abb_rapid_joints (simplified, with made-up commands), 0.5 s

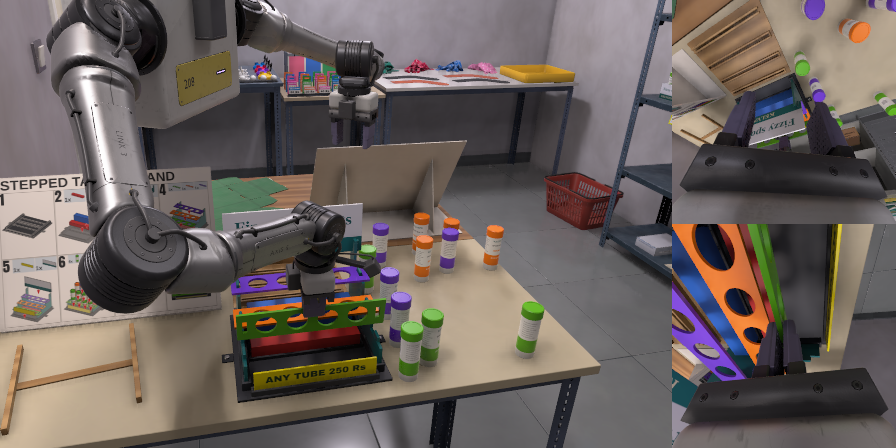R joints 42 44 -81 114 55 -76 40, 354 -160 136, -7 13 -99, 48 -86 -15, 5. L joints 58 50 -69 140 74 -102 -13, 331 189 349, 0 0 -100, 99 -13 0, 60. Torso joints 532. Base. Camera 619 -957 695, -25 87 -42, 96 28 2
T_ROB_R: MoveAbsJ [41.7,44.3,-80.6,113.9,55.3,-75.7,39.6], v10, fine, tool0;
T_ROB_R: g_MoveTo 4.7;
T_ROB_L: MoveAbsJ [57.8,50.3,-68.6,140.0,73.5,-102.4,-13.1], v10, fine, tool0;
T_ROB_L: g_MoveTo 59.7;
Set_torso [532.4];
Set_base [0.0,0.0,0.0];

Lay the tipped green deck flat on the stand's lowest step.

T_ROB_R: MoveAbsJ [39.5,49.0,-76.4,105.4,80.2,-62.5,17.8], v80, fine, tool0;
T_ROB_R: g_MoveTo 0.4;
T_ROB_L: MoveAbsJ [57.9,50.2,-68.5,140.0,73.6,-102.5,-13.1], v10, fine, tool0;
Set_base [-0.1,0.1,0.0];
